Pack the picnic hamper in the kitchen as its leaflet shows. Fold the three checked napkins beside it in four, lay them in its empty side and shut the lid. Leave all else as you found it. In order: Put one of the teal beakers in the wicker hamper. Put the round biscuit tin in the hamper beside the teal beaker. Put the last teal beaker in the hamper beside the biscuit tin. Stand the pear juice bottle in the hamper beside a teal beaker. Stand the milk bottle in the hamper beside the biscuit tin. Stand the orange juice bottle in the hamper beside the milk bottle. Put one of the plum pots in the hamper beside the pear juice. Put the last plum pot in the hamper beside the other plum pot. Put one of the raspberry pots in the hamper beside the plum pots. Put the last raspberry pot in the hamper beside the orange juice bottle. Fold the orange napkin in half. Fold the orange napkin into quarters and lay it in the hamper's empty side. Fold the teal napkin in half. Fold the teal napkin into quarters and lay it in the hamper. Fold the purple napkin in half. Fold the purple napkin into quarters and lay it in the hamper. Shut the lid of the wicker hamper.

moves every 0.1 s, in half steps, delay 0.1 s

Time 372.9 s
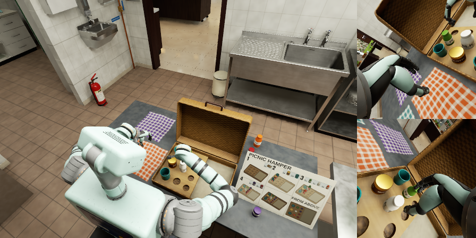C545 R499743414500600499511501599049t513509604i518570605m503570605e549715341 L442730433500600499435499424049t512491605i517430606m503430606e357710404

R552472463
R555476461
R557476460
R558476461502500499500
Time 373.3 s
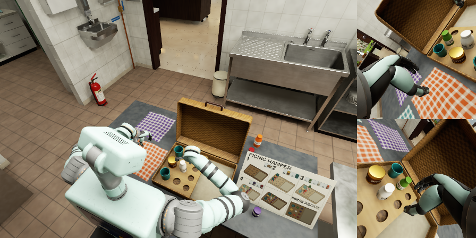C545 R511737406500600500511500599049t513509604i518570605m503570605e558711332 L442730433500600499435500424049t512491605i517430606m503430606e357710404

R557476462
R555476463
R547478466
R538482471
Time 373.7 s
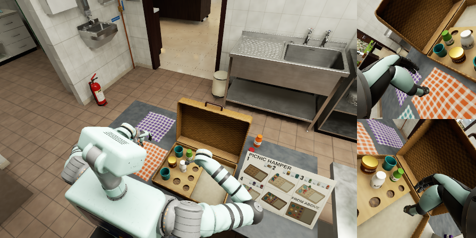C545 R523732399500600501511499599049t513509604i518570605m503570605e567705320 L442730433500600499435500424049t512491605i517430606m503430606e357710404

R528486480
R518492487
R508494494
hold
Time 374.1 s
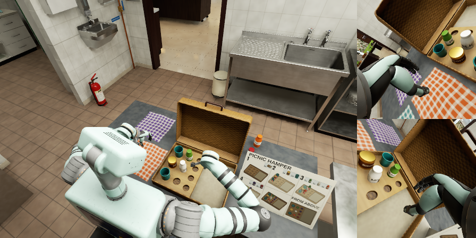C545 R529730395500600500511500599049t513509604i518570605m503570605e570700313 L442730433500600499435499424049t512491605i517430606m503430606e357710404

hold
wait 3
R498498497
hold
hold
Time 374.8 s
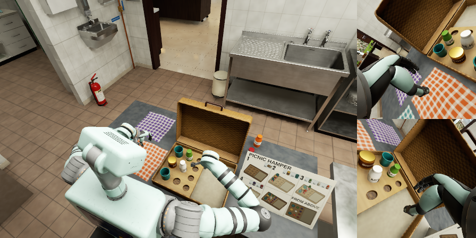C545 R529730395500600500511500599049t513509604i518570605m503570605e570700313 L442730433500600499435499424049t512491605i517430606m503430606e357710404

hold
B500501500
B499505500
B497511500
B496517499
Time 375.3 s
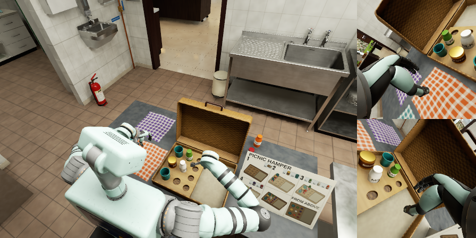C545 R528730395500600500511500599049t513509604i518570605m503570605e569700313 L441730433500600499435499424049t512491605i517430606m503430606e356710404

B495523499
B494528499
B493533499
B491538499
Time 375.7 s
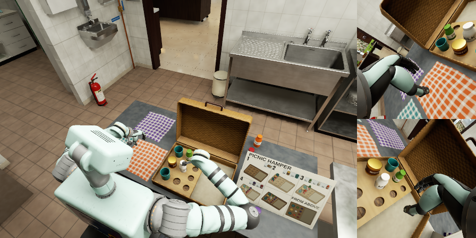C545 R517730397500600500512500599049t513509604i518570605m503570605e560700315 L430730435500600499434499425049t512491605i517430606m503430606e346710406

B490543499
B489548499
B489551499
B488555498
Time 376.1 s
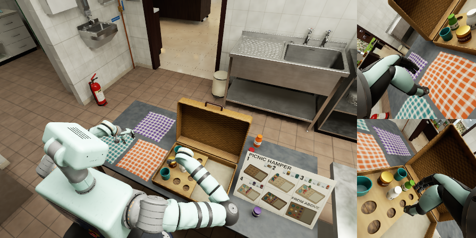C545 R497730400500600500512500599049t513509604i518570605m503570605e541700318 L410730439500600500434499425049t512491605i517430606m503430606e328710410

B487559498
B486562498
B485564498
B485567498
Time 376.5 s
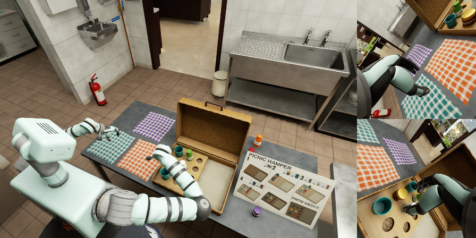C545 R474730405500600500513500599049t513509604i518570605m503570605e515700322 L388730444500600499434499425049t512491605i517430606m503430606e302710416

B485568498
B485569498
B484570498
B484570498
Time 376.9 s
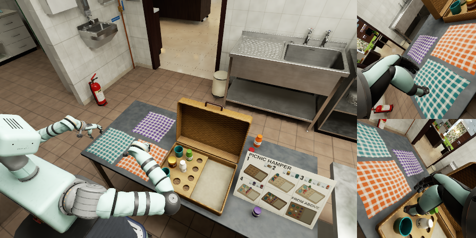C545 R444730411500600500513500599049t513509604i518570605m503570605e484700328 L358730451500600499433499426049t512491605i517430606m503430606e273710423

B484570498
B485569498
B485568498
B485566499
